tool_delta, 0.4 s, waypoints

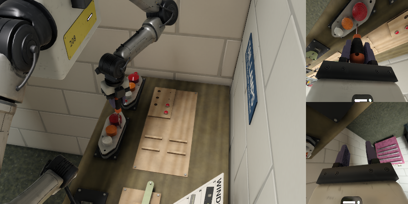R -327 894 526, -32 90 30, -67 0 -74, 44. L -150 811 838, -1 100 0, 85 0 52, 31. Camera 1010, -1 70 72, 100 1 0

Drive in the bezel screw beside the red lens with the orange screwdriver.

R500500501500500500500 L501501499500499401469
